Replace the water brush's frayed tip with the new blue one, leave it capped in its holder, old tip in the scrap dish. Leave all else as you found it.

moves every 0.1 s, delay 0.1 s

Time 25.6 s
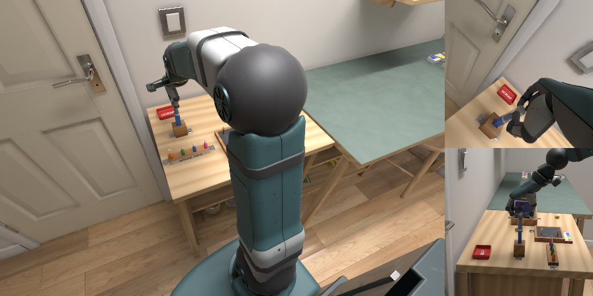C548 R459611400500600500457500590005t519532606i518561608m506544571e511531299

Rt497510496i503489495
Rt497511495
Rt498512495i503489494
Rt499512495i502489494
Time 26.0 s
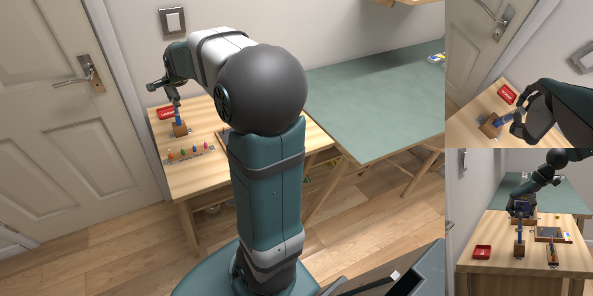C548 R459611400500600500457500590004t514533607i521560609m506544571e511531299

Rt500512495i501489495
Rt500512496
Rt497501501i502500501
Rt497498501i503504501
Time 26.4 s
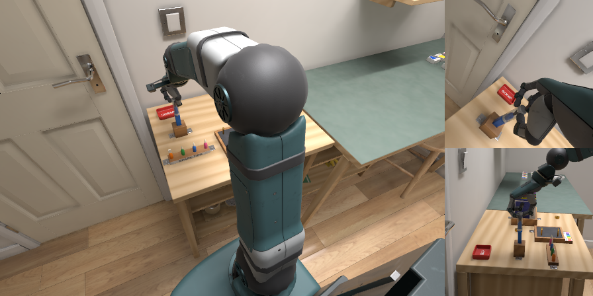C548 R459611400500600500457500590000t509536606i526556608m506544571e511531299

Rt496496500i504506501
Rt499497499i502506500
Rt504497500i496505500
Rt510497500i491505500
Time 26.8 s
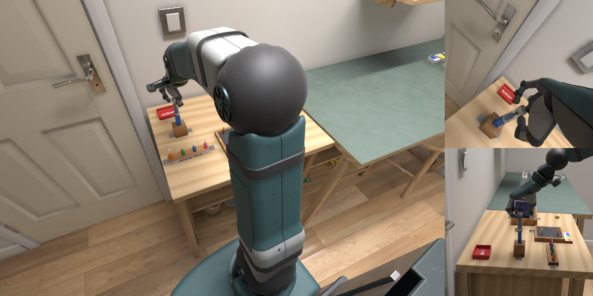C548 R459611400500600500457500590006t506532606i529562608m506544571e511531299

Rt512497500i489503500
Rt509499500i493500500
Rt505504499i498494499
Rt502509497i501489497
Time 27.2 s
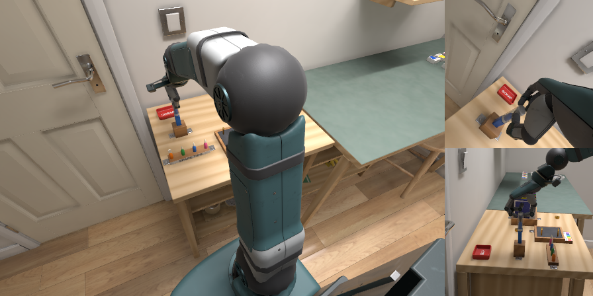C548 R459611400500600500457500590010t519530606i518565608m506544571e511531299

Rt501512496i502488496
Rt498510497
Rt497510496i501490495
Ri502489495
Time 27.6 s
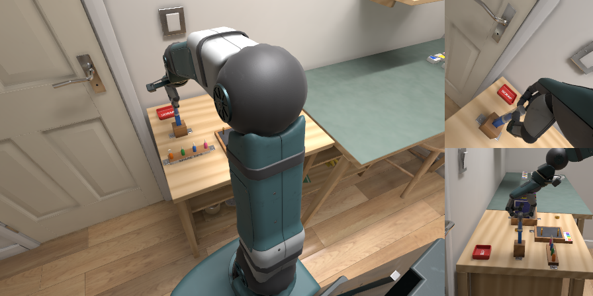C548 R459611400500600500457500590005t519532607i519561609m506544571e511531299

Rt497511495i503489494
hold
Rt498512495i502489494
Rt499512495i501489495
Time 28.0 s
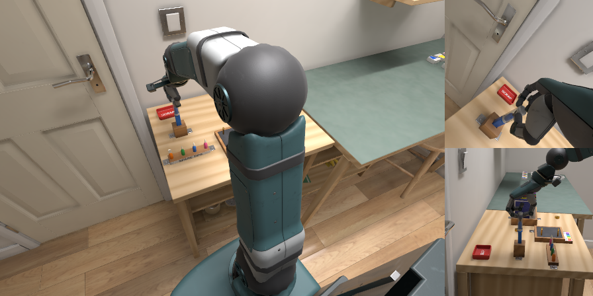C548 R459611400500600500457500590004t513533606i522560608m506544571e511531299

Rt500512496
Rt501512496i498490496
Rt497499500i503502500
Rt496497500i505505500
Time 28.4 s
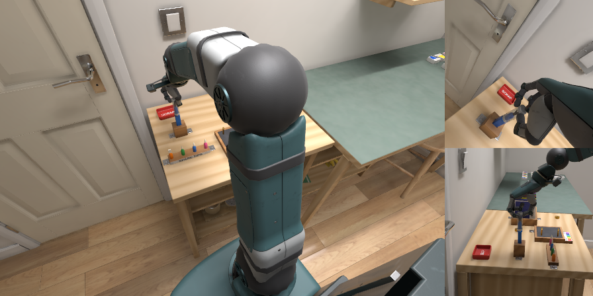C548 R459611400500600500457500590000t509536606i526556608m506544571e511531299

Rt497496500i504506500
Rt502497500i499506501
Rt508497500i492505500
Rt512497500i489504500
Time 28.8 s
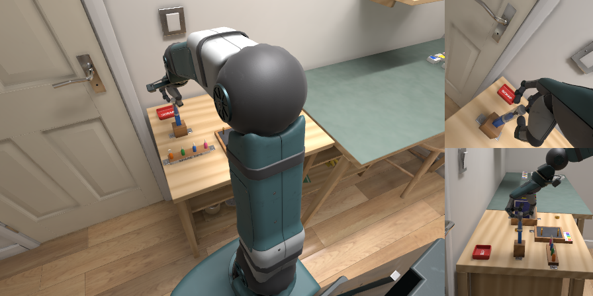C548 R459611400500600500457500590007t507532606i528563608m506544571e511531299

Rt511498500i491501500
Rt507502499i496497499
Rt502507498i500491498
Rt501511496i502487496
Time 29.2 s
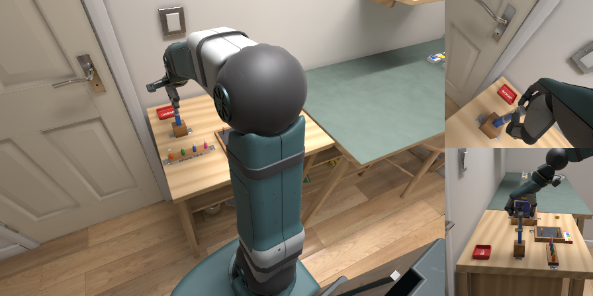C548 R459611400500600500457500590009t519530606i518565608m506544571e511531299

Rt498510497i502489496
hold
Rt497510496
Rt497510496i502489495
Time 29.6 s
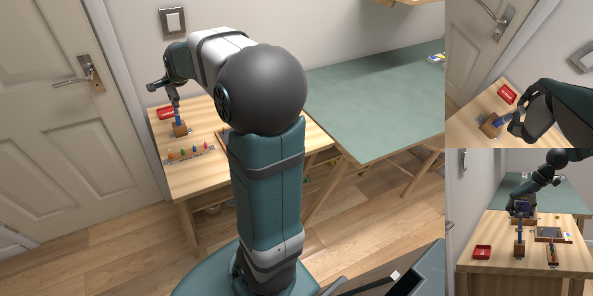C548 R459611400500600500457500590005t518533607i519561609m506544571e511531299

Rt497511495
Ri503488494
Rt499512495i502488495
Rt500512495
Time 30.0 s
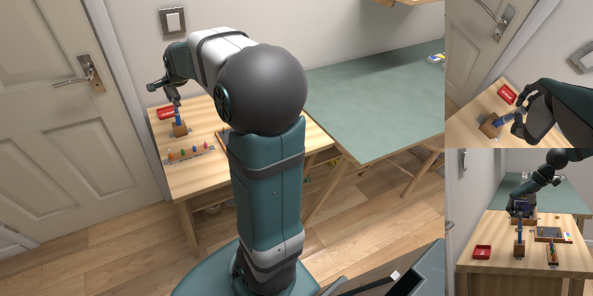C548 R459611400500600500457500590003t513533607i522560609m506544571e511531299

hold
Rt498499501i503501500
Rt496495502i506507502
Rt495494501i506508501
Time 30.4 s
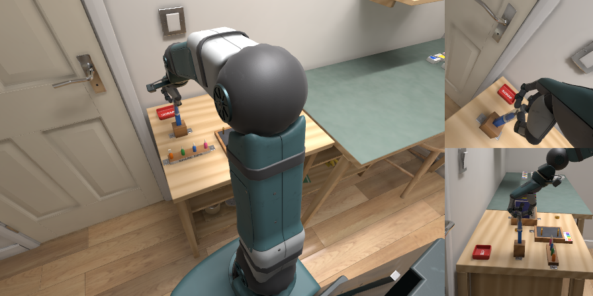C548 R459611400500600500457500590000t509537606i526555607m506544571e511531299

Rt499495500i502506501
Rt505496500i495505500
Rt511496500i490505500
Rt512497500i489503500
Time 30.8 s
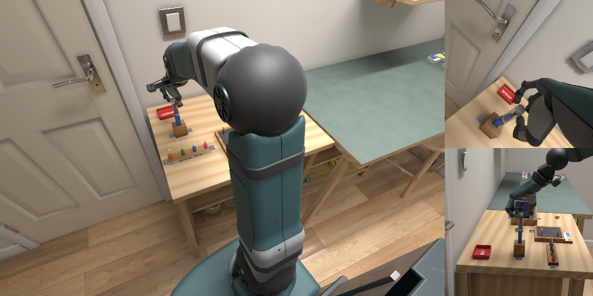C548 R459611400500600500457500590007t508531606i528563608m506544571e511531299

Rt508500500i493499500
Rt503505499i498493499
Rt500511497i501488497
Rt500512496i502488496
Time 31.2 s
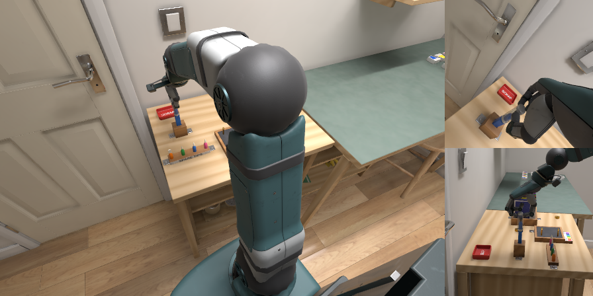C548 R459611400500600500457500590006t519531606i518562608m506544571e511531299

Rt498510496
hold
Ri502489495
Ri502489494
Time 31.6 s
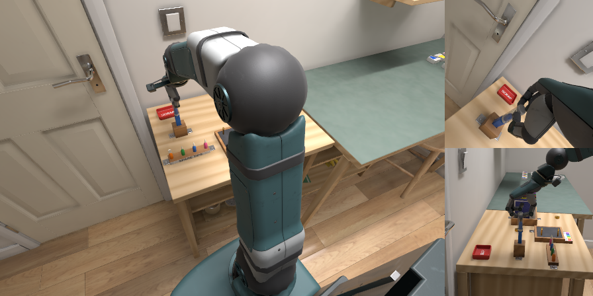C548 R459611400500600500457500590005t517532607i518562609m506544571e511531299

Rt499510495
Ri503489494
hold
hold
